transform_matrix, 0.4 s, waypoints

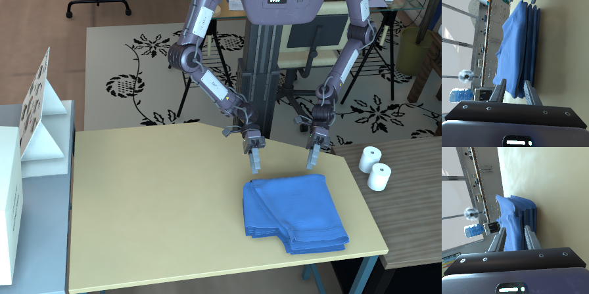R 456 -126 88, 90 0 -43, -43 0 -90, 40. L 455 74 88, 84 -38 -39, -42 0 -91, 39. Base. Camera 1635 -488 1363, -71 14 -69, 15 99 5
right matrix: 0.004 -0.430 0.903 0.456 -1.000 -0.002 0.003 -0.126 0.001 -0.903 -0.430 0.088; gripper: 0.040
left matrix: -0.346 -0.425 0.836 0.455 -0.924 -0.001 -0.383 0.074 0.163 -0.905 -0.392 0.088; gripper: 0.039
base: 0.000 0.000 0.000

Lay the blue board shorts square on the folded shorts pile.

right matrix: 0.005 -0.455 0.891 0.434 -1.000 -0.002 0.004 -0.126 0.000 -0.891 -0.455 0.100; gripper: 0.043
left matrix: -0.341 -0.454 0.823 0.434 -0.924 0.000 -0.382 0.074 0.174 -0.891 -0.420 0.100; gripper: 0.043
